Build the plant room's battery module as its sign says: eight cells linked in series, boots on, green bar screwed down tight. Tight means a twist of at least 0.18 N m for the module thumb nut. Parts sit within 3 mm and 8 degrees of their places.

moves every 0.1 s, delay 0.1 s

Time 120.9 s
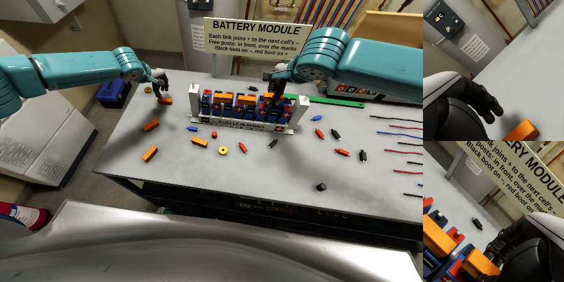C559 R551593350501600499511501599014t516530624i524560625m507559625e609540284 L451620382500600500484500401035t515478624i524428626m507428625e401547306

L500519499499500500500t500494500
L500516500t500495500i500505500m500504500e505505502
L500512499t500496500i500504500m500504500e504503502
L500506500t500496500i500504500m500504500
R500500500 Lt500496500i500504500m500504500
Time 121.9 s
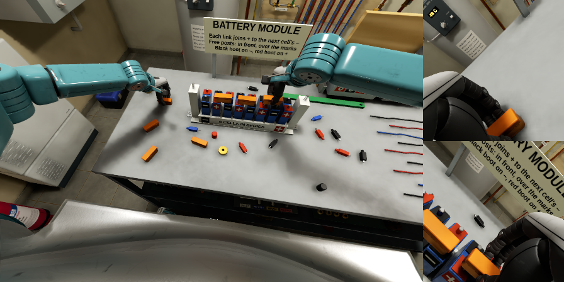C559 R552596350501600498511502599014t516530624i524560625m507559625e609542284 L451629382500600499484499401019t515471625i524437625m507438625e404550307

R500508500e500501500 L500490500t503474490i498513495m499511495
R500508500e500502500 L500484501m499512495
R500509499 L501481501i498514496
R500509499 L500482501
R500510499 L500487500t502477491
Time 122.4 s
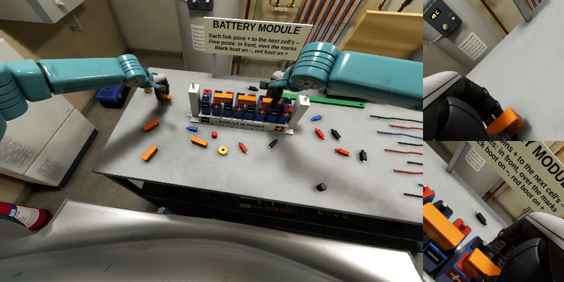C559 R552600350501600498512502599014t516530624i524560625m507559624e609542284 L451623381500600499484499401015t515467624i524438625m506438625e402548306

R500510499 L500493500
hold
hold
Ri499494499
hold
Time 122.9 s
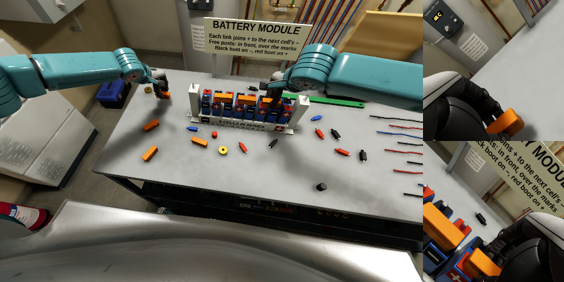C558 R552600350500600499512501599013t516530624i524559624m507558624e609543285 L451619381500600499484499401015t515467624i524438626m506438625e401546306

hold
Rt502524491i498490496m498489496 L501500502
hold
hold
hold
